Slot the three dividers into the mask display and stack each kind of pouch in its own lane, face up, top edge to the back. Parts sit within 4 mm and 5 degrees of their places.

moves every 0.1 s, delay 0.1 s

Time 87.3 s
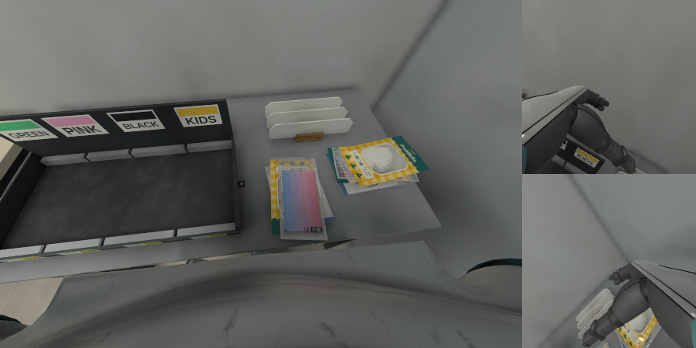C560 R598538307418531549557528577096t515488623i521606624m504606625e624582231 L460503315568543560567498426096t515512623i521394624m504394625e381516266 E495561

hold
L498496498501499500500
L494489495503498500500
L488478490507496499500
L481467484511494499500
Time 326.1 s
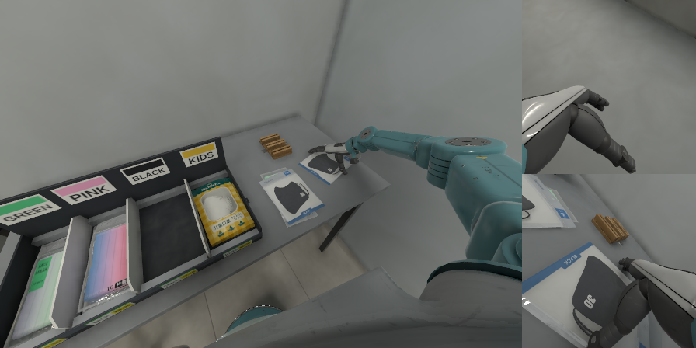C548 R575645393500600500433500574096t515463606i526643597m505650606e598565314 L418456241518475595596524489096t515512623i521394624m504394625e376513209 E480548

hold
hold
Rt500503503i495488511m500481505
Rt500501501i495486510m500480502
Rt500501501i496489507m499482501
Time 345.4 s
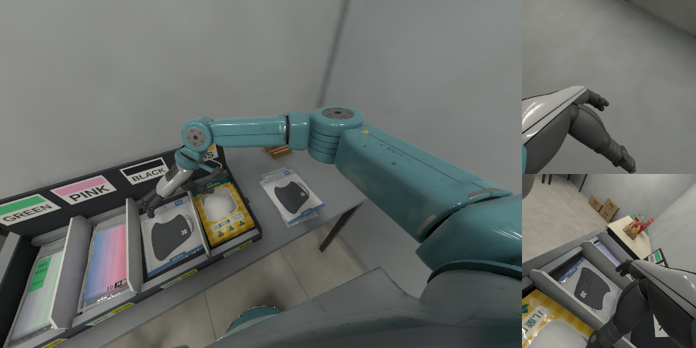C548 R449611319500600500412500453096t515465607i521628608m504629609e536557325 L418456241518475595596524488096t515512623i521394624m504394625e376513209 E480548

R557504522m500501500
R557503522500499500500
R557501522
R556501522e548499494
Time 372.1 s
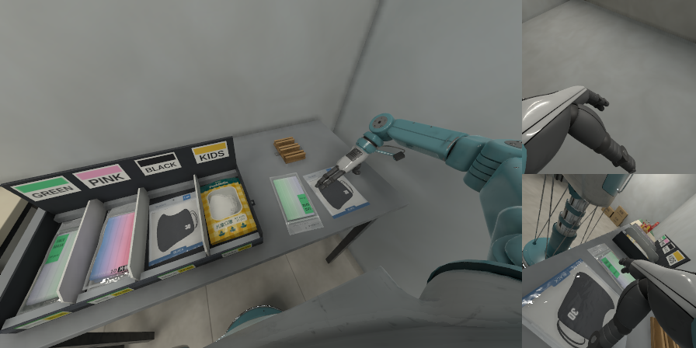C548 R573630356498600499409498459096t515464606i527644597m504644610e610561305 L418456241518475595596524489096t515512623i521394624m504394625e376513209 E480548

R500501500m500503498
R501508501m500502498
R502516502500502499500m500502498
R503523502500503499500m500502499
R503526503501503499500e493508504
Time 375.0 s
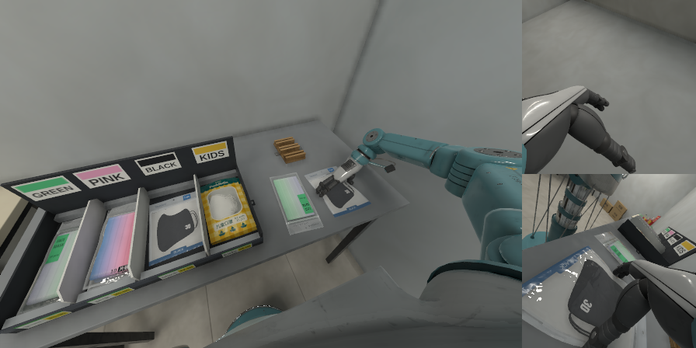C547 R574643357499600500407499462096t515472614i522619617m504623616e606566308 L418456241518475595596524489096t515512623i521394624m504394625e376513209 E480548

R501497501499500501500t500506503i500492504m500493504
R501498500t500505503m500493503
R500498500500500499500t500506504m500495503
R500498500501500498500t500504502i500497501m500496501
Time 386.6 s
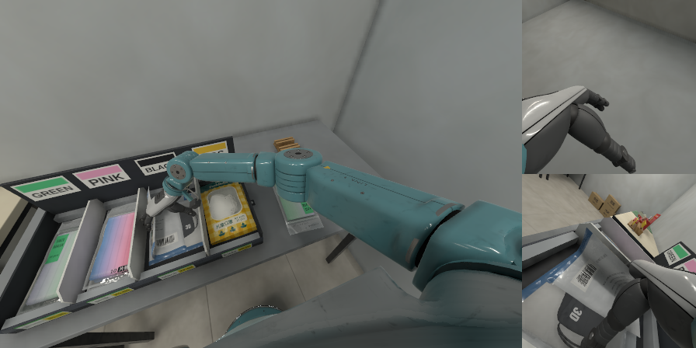C548 R429633317500600500406500465096t515481620i521612621m504613622e519572312 L418456241518475595596524489096t515512623i521394624m504394625e376513209 E480548

hold
hold
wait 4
R500499500
R500496500
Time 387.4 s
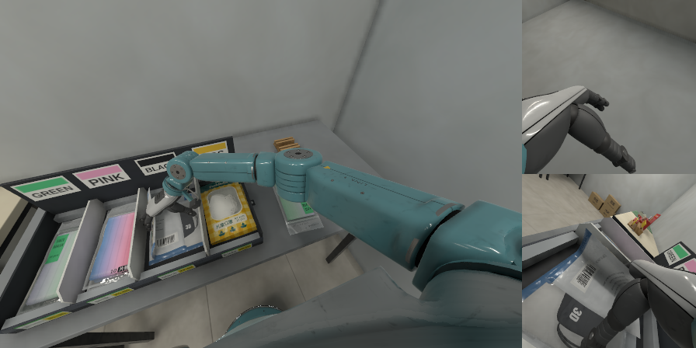C548 R429633317500600500406500465096t515481620i521612621m504613622e519572313 L418456241518475595596524489096t515512623i521394624m504394625e376513209 E480548

R500491500
R500481500e503487507
R500470500
R500460501
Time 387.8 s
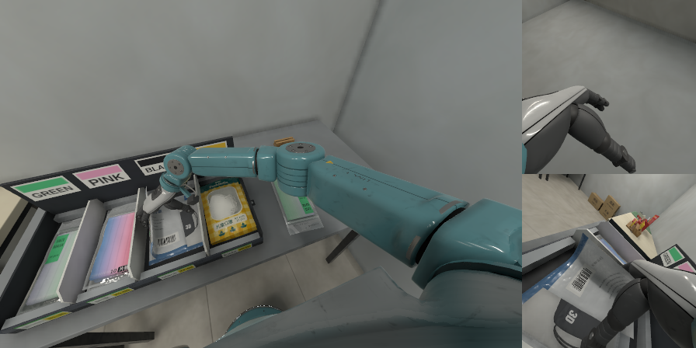C548 R429625317500600500406500465096t515481620i521612621m504613622e520567315 L418456241518475595596524489096t515512623i521394624m504394625e376513209 E480548

R500457500
R500464500
R500476500
R500489500
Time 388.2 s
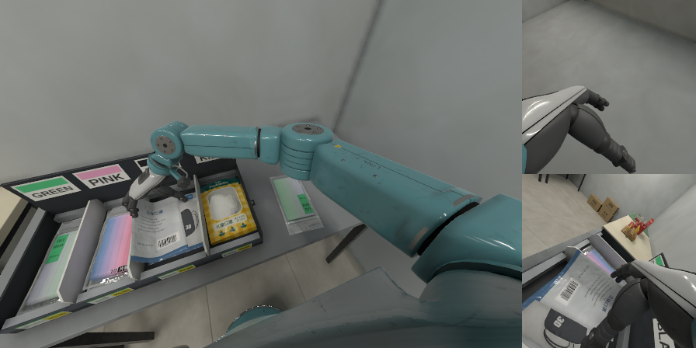C548 R429611317500600501406500465096t515481620i521612621m504613622e521561318 L418456241518475595596524489096t515512623i521394624m504394625e376513209 E480548

R500497500
hold
hold
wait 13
R496500498t500505502i500497502m500496502
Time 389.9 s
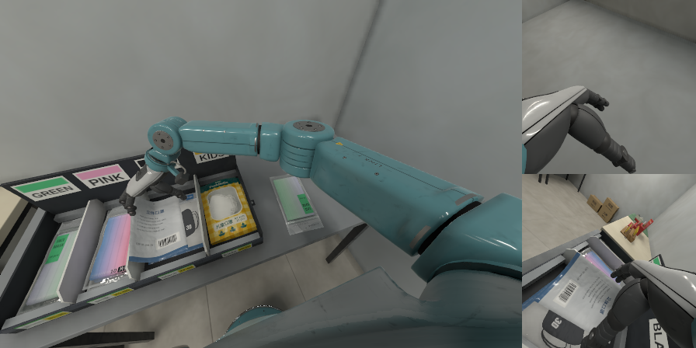C548 R429609317500600500406500465096t515481620i521612621m504613622e521560318 L418456241518475595596524489096t515512623i521394624m504394625e376513209 E480548

R492500496501500500500t500510504i500492504m500491503
R487501493502499500500t500512504i500488504m500488503
R483501492502499501500t500509503i500488503m500489502
R480501491502499501500t500507501m500490501
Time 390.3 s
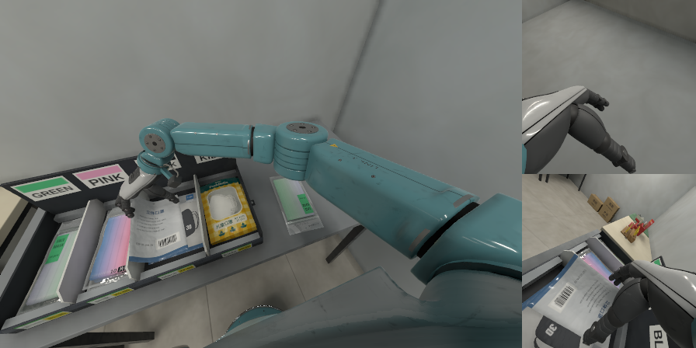C548 R425609315500600502407500464096t515491624i521602625m504602625e518559316 L418456241517475595596524489096t515512623i521394624m504394625e376513209 E480548

R480501491502499501500i500491500m500488500e481495488
R481501491502499501500i500488500m500488500
R481500491502499501500t500506500i500488500m500488500
R481501491502499501500t500512500i500488500m500488500
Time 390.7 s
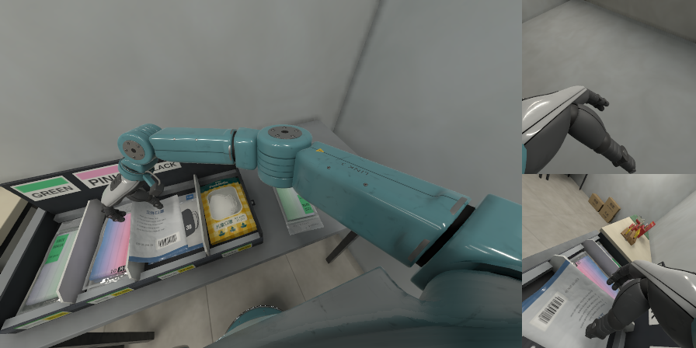C548 R417610311498600505407500463077t515497624i521589625m504588625e510558311 L418456241517475595596524489096t515512623i521394624m504394625e376513209 E480548

R482502492502499501500t500512500i500488500m500488500
R487506494t500511500i500489500m500493500
R493510497t500511500i500495500m500495500
R497513500t500511500i500496500m500496500
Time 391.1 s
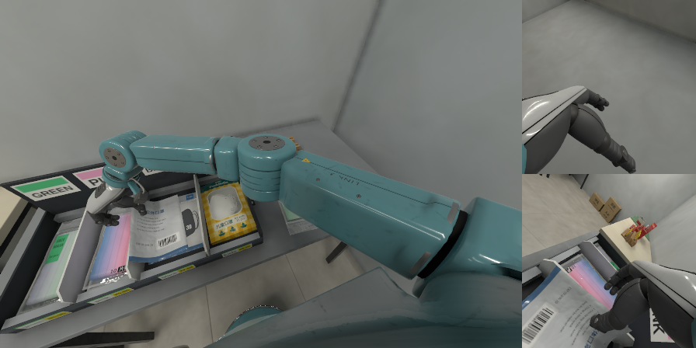C548 R410612308498600507408500462047t515513625i521574625m504575625e502559303 L418456241517475595596524489096t515512623i521394624m504394625e376513209 E480548

R499514501t500500499m500498500
R500512501t500504499i500494499m500496499
R500509500t500503500i500499500m500499500
R500505500t500505500i500498500m500499500
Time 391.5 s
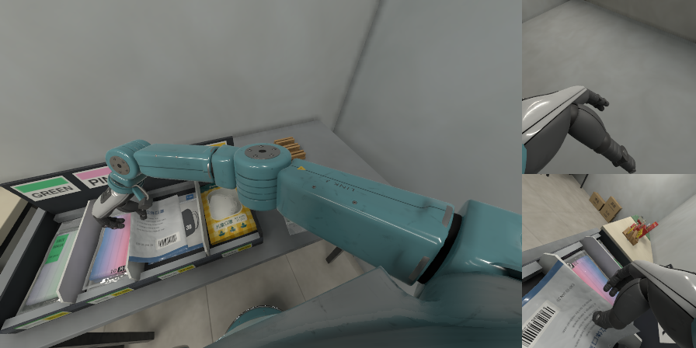C548 R410617308497600506407500462037t515518624i521570625m504571625e501561301 L418456241518475595596524489096t515512623i521394624m504394625e376513209 E480548

Rt501510499i500495499m500497499
Rt500500501i500502500m500501500
Rt500499500
hold
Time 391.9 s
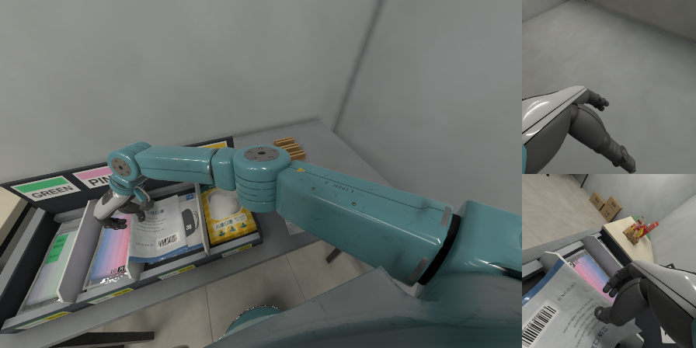C548 R410618308497600506408500462034t515522624i521571625m504572625e501561301 L418456241518475595596524489096t515512623i521394624m504394625e376513209 E480548

Rt500499500
hold
Rt500503500i500497500m500496500
R502500501t500505500i500496500m500495500
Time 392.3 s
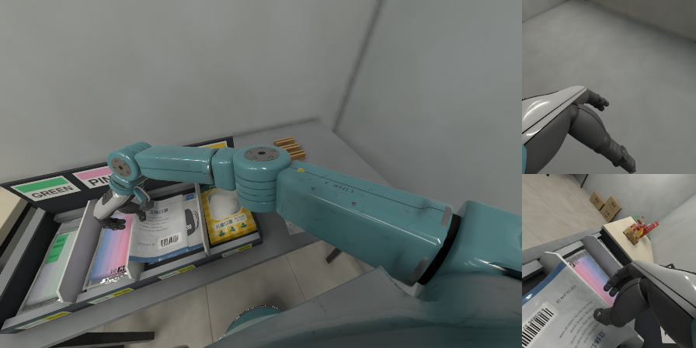C548 R410618308497600507408500462036t515521624i521572625m504572625e501561301 L418456241518475595596524489096t515512623i521394624m504394625e376513209 E480548

R504500502i500496500m500495500
R505500502t500504500i500496500m500495500
R505500502t500504500i500496500m500495500
Ri500496500m500495500
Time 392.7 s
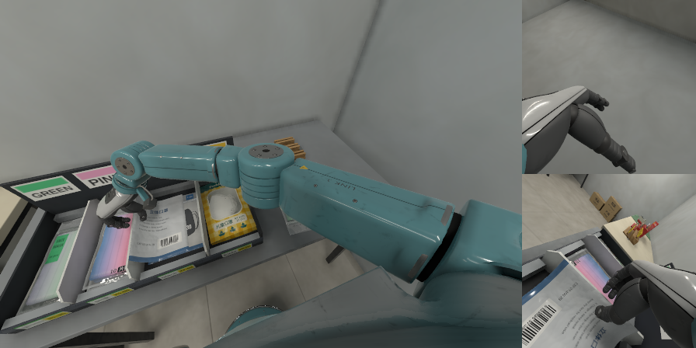C548 R411618309497600507408500462024t515527624i521566625m504565625e503562303 L418456241518475595596524489096t515512623i521394624m504394625e376513209 E480548

Rt500504500i500496500m500495500
Rt500504500i500496500m500495500
Rt500504500i500496500m500495500
Rt500504500i500496500m500495500
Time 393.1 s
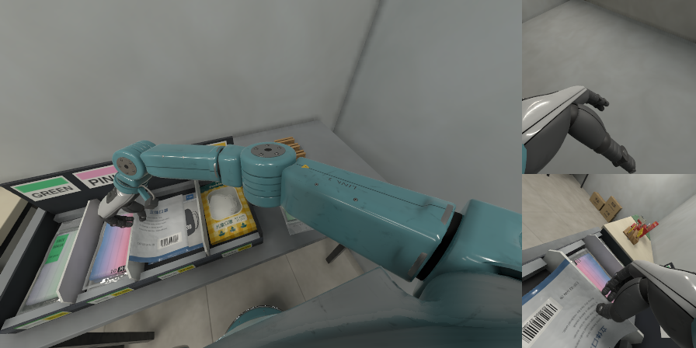C548 R412618309497600507408500462015t516531624i521562625m504559625e504562303 L418456241518475595596524489096t515512623i521394624m504394625e376513209 E480548

Rt500504500i500495500m500495500
Rt499504500i500495500m500495500
Rt499504500i500495500m500495500
Rt500504500i500495500m500495500
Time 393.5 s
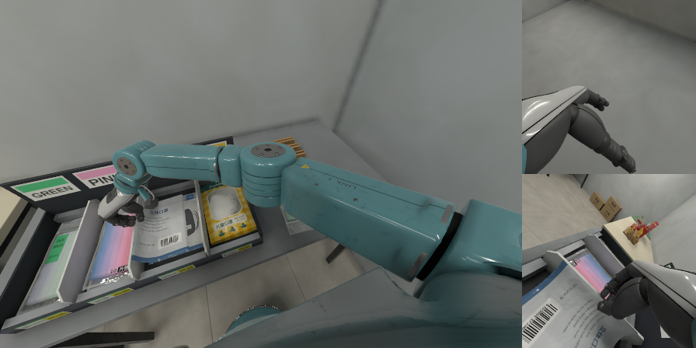C548 R412618309497600507408500462004t515536624i521556625m504553626e504562303 L418456241518475595596524489096t515512623i521394624m504394625e376513209 E480548

Rt500504500i500495500m500494500
Rt500504500i500494500
Rt500504500i500494499
Rt500505500
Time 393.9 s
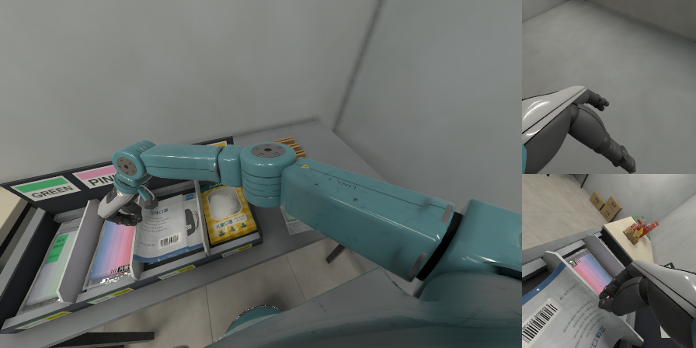C548 R412618309497600507408500462000t515539625i521552626m504548626e504562303 L418456241518475595596524489096t515512623i521394624m504394625e376513209 E480548

Rt500506499i500498499
R501500501499500503500t500507499
R502500501498500506500t500506499i499497499m500498499
R503499502495500510500t501511496i499493497m501496498
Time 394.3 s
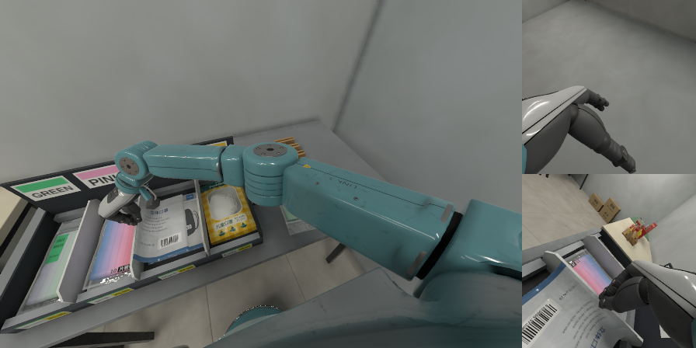C548 R412618309493600505408496462000t514541626i521549625m504548626e506563306 L418456241518475595596524489096t515512623i521394624m504394625e376513209 E480548

R504498502493500513500t502518493i498488495m501494496e524512516
R505498502492500515500t503520492i498487494m501493496e525512515
R505499502492500515500t503520492e524515512
R505499503492500515500e522518508
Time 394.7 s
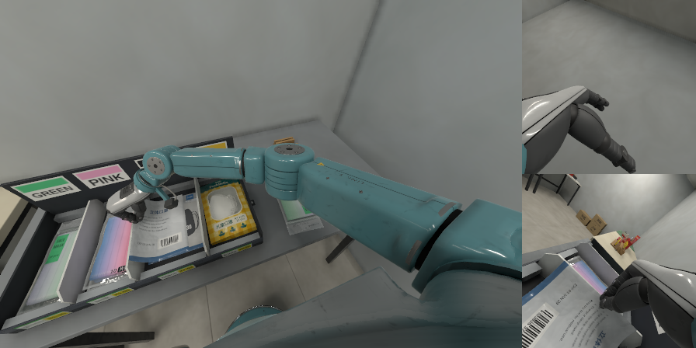C548 R413617309475597496410475463000t513540625i518548624m504546625e514568311 L418456241518475595596524488096t515512623i521394624m504394625e376513209 E480548

R505499503492500515500e520520504
R504498502492500516500t502503499i502502501m500503500e518521500
R504499501492500515500i502503501m500504500e515522496
R503500502494500512500e510519495
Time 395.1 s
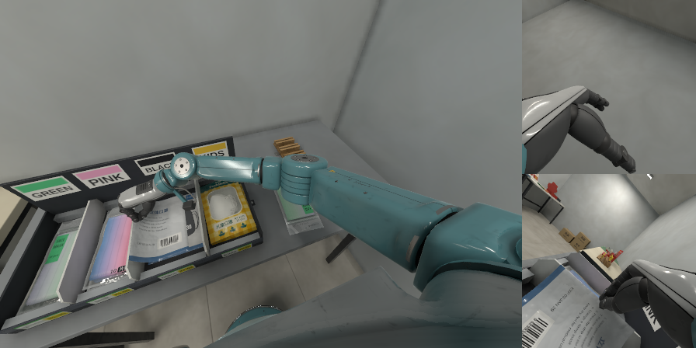C548 R414616310454587485419452468000t514540625i520549625m504548625e523576313 L418456241518475595596524489096t515512623i521394624m504394625e376513209 E480548

R502500502496500509500t501505499i500499500
R501500501497500505500t501504499i500501500
hold
Ri500499499
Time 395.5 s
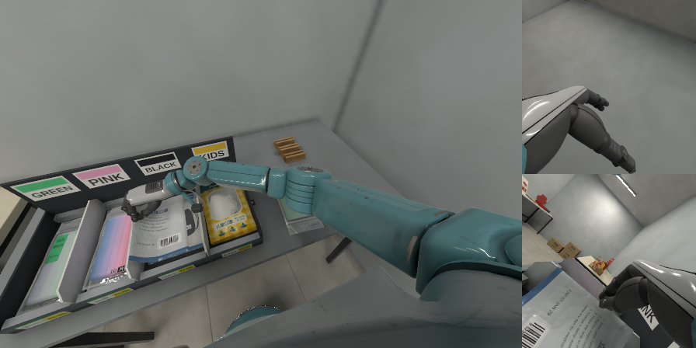C548 R414615310445581480425441471000t514541625i521551626m504550625e526582311 L418456241518475595596524489096t515512623i521394624m504394625e376513209 E480548

Rt501504498i500498499m500499499
Ri500505501m500504500
Rt501505499i499504501
Ri499504500m500504500
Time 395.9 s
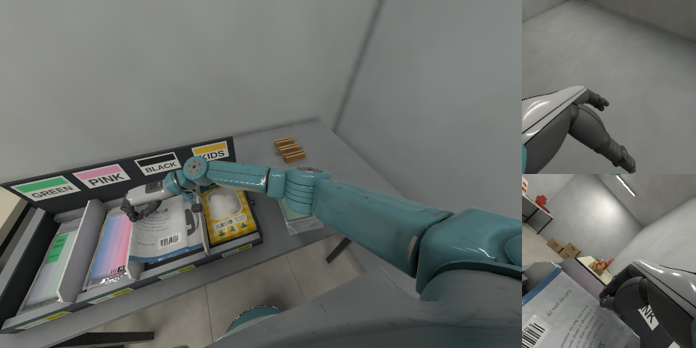C548 R414615310445581479424441471000t515544624i521555626m504553625e526582311 L418456241518475595596524489096t515512623i521394624m504394625e376513209 E480548

Ri499504501m500504500
Ri499504501m500504500
Ri499504500m500504499
Ri500504500m500504499
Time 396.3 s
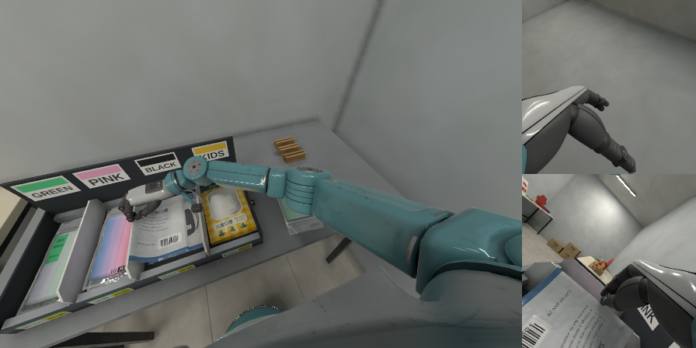C548 R414615310445581479424441471000t515546624i520559627m504557625e526582311 L418456241518475595596524489096t515512623i521394624m504394625e376513209 E480548

Ri500504500m500504499
Ri500504500m500505500
Ri500504500m500506500
Ri500504500m500506501
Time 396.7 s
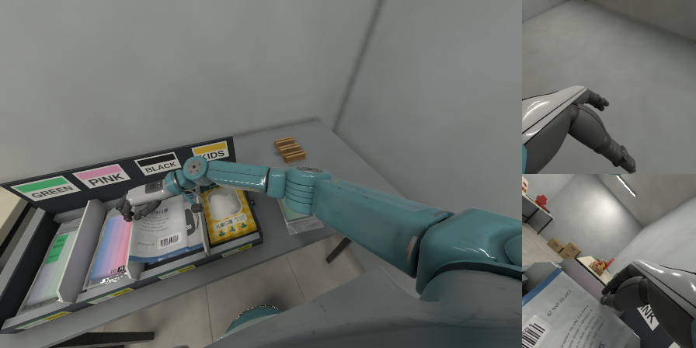C548 R414615310445581479424441471003t515547624i520565627m504564624e526582311 L418456241518475595596524489096t515512623i521394624m504394625e376513209 E480548

Ri500504500m500506501
Ri500504500m500507501
Ri501504500m500504501
Ri500504500m500507501
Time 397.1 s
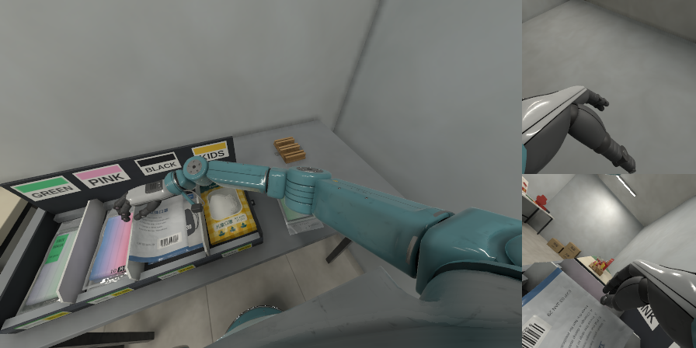C548 R414615310445581479424441471009t515547624i520570627m504571625e526582311 L418456241518475595596524489096t515512623i521394624m504394625e376513209 E480548

Ri500504500m500507501
Ri500504500m500507501
Ri500505500m500506500
Ri500505500m500506500
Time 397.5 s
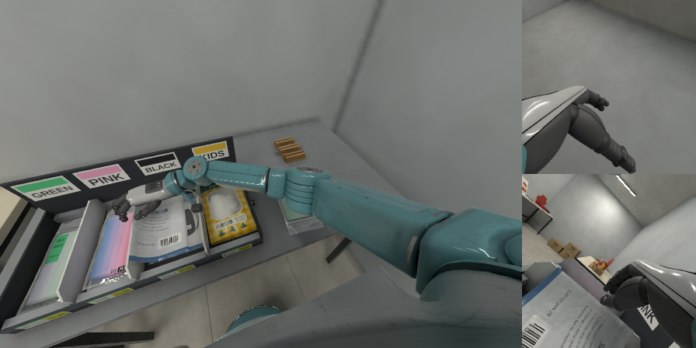C548 R414615310445581479424441471015t515547624i520574627m504579626e526582311 L418456241518475595596524489096t515512623i521394624m504394625e376513209 E480548

Ri500505500m500506500
Ri500505499m500506499
Ri500505499m500506499
Ri501505499
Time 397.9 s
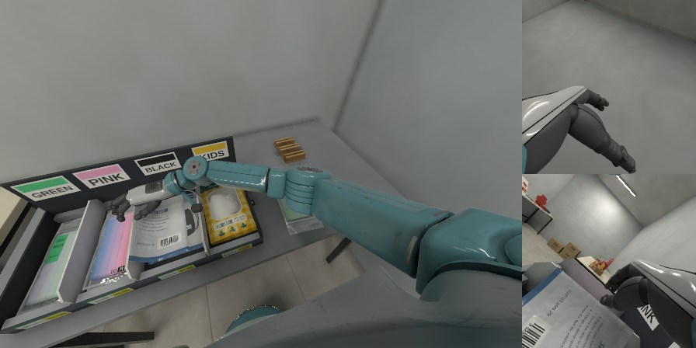C548 R414615310445581479424441471022t515547624i520580626m504586626e526582311 L418456241518475595596524489096t515512623i521394624m504394625e376513209 E480548

Ri501507500
Ri501507500
Ri500505499
Ri500502499
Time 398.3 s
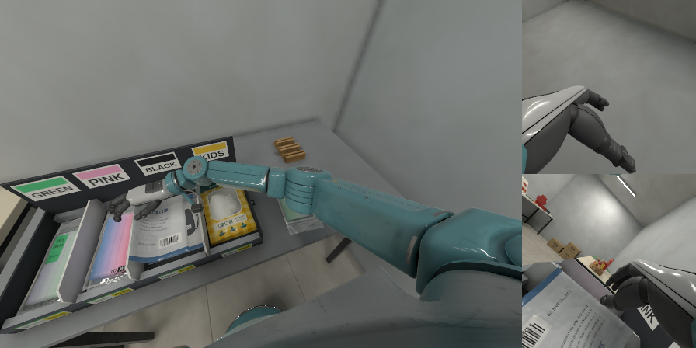C548 R414615310445581479424441471027t515547624i521588626m504589625e526582311 L418456241518475595596524489096t515512623i521394624m504394625e376513209 E480548

R501502500e501497502
R502505501e501497502
R502508502e501500500
R503511502e501503498
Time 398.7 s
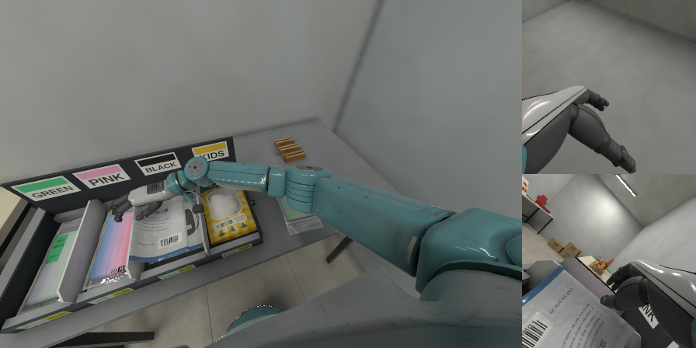C548 R415617311445581479424441471028t515547624i521589625m504589625e526582311 L418456241518475595596524489096t515512623i521394624m504394625e376513209 E480548

R503513501e500504497
R502513500e499504497
R501513500e497503496
R500514500e496503496
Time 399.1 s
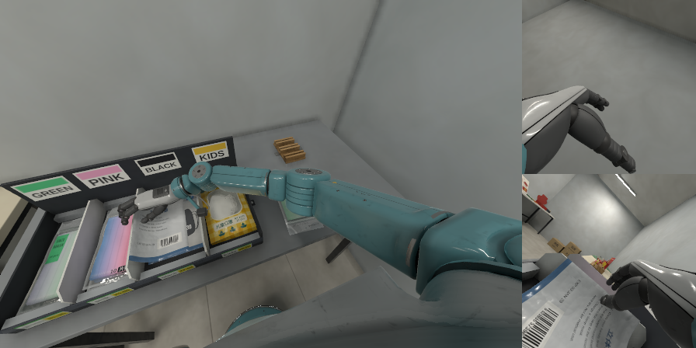C548 R416622311445581479424441471028t515547624i521589625m504589625e526583310 L418456241518475595596524489096t515512623i521394624m504394625e376513209 E480548

R500511500e496503496
R500508500
R500504501
hold
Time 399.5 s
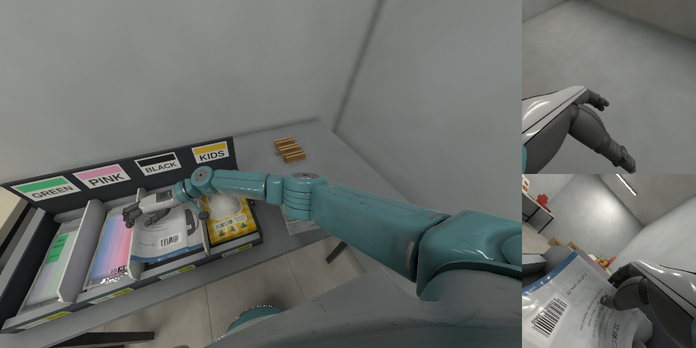C548 R416626311445581479424441471028t515547624i521589625m504589625e524584308 L418456241518475595596524489096t515512623i521394624m504394625e376513209 E480548

hold
hold
hold
R496500499
R493500497
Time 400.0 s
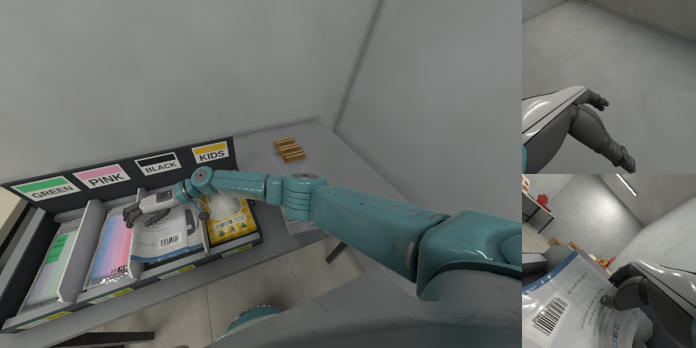C548 R415627311445581479424441471028t515547624i521589625m504589625e523584308 L418456241518475595596524489096t515512623i521394624m504394625e376513209 E480548

R492500497
R494500498
R495500498
R497500499
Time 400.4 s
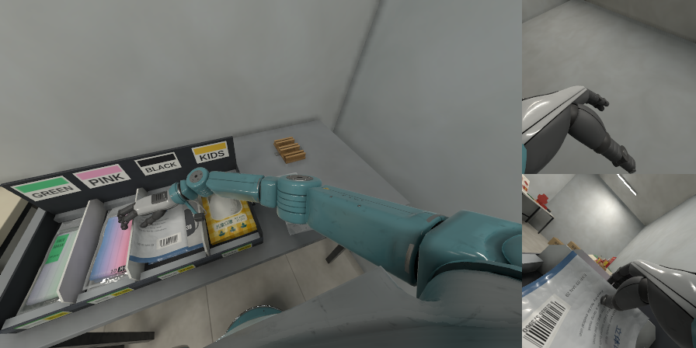C548 R412627310445581479424441471028t515547624i521589625m504589625e520584306 L418456241518475595596524489096t515512623i521394624m504394625e376513209 E480548

hold
hold
R499500500
hold
hold
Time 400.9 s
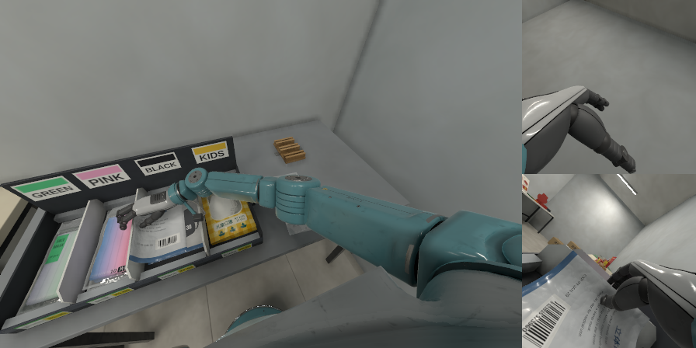C548 R412627310445581479424441471029t515546624i521589625m504589625e520584306 L418456241518475595596524489096t515512623i521394624m504394625e376513209 E480548

hold
R499500499
hold
hold
R499500500
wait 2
R499498500
R499495499
R499493499
